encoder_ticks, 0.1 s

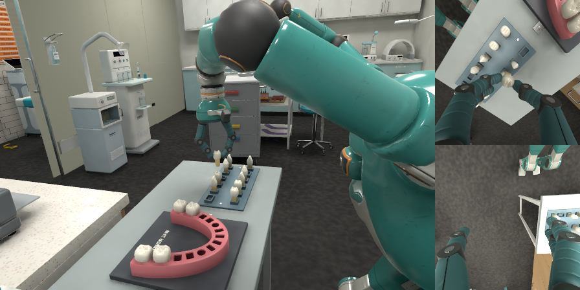R joints 154 100 -88 112 -56 113 140, 372 -327 252, 0 0 -100, 0 100 0, 126, tips 0 -75 146, 12 74 147, -12 74 147. L joints 147 47 -104 91 -57 78 105, 500 31 117, 0 0 -100, 78 63 0, 23, tips 0 16 146, 12 -16 147, -12 -31 147. Torso joints 378. Base. Camera 272 701 391, 30 -89 -34, -95 -30 -6
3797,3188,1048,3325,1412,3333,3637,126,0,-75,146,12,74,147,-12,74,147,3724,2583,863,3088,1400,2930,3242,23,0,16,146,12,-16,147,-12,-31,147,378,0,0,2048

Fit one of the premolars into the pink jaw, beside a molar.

3798,3188,1048,3324,1412,3333,3638,126,0,-75,146,12,74,147,-12,74,147,3737,2654,836,3142,1396,2926,3325,8,0,15,146,12,-13,146,-12,-31,147,378,0,0,2048
